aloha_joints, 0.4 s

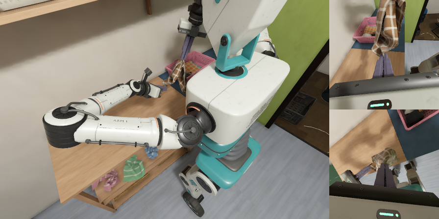R joints 127 41 -87 113 -61 88 115, 376 -95 371, 19 23 -96, -59 -75 -30, 3. L joints 127 54 -134 128 137 -18 -45, 396 37 228, 17 -79 -59, -98 -20 -1, 2. Torso joints 365. Base. Camera -118 419 773, 54 -38 -75, -66 -75 -9
[2.209, 0.939, -2.343, 2.238, 2.391, -0.311, -0.793, 0.01, 2.212, 0.724, -1.513, 1.975, -1.061, 1.536, 1.999, 0.02, 0.365, 0.000, 0.000, 0.000]

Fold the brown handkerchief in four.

[2.282, 0.967, -2.206, 2.149, 2.363, -0.676, -0.697, 0.00, 2.127, 0.762, -1.475, 2.010, -1.087, 1.489, 1.709, 0.04, 0.365, 0.000, 0.000, 0.000]
